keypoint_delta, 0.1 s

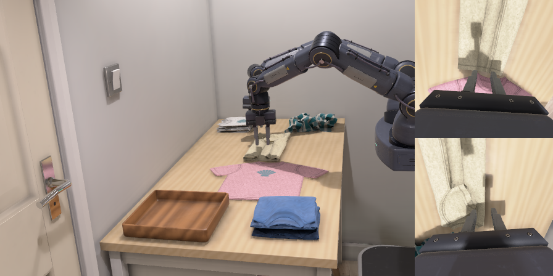R 167 557 2024, -6 100 2, -98 -6 19, 34. L 167 561 1782, 2 100 0, 98 -2 -19, 30. Base. Camera 634, -2 28 96, 100 8 0

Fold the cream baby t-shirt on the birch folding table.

R500500496499500507497499494 L511500498495502508483497497 B500500500
